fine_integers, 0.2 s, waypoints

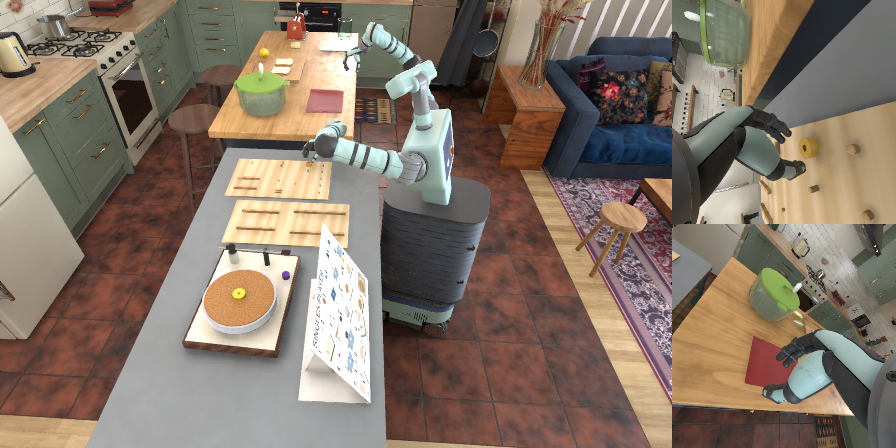R 497 -329 324, 0 0 -100, 98 -20 0, 37, tips 13 14 105, 20 64 106, 5 64 106. L 575 49 48, 26 43 -86, -86 51 0, 38, tips 13 -14 104, 20 -65 106, 5 -64 105. Base. Camera -37 1511 1089, 23 -70 -68, -95 -32 1
49709,-32934,32392,24308,19841,-48,3725,1261,1431,10482,2028,6386,10551,519,6446,10563,57525,4861,4821,-13101,23159,3575,3750,1304,-1422,10446,2025,-6451,10569,537,-6414,10540,0,0,0

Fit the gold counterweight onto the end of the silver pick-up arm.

49716,-32925,32391,24308,19839,-53,3755,1276,1468,10479,2025,6386,10549,516,6465,10558,57565,4836,4468,-13103,23156,3573,3752,1314,-1403,10446,2023,-6455,10567,529,-6384,10534,-2,11,1
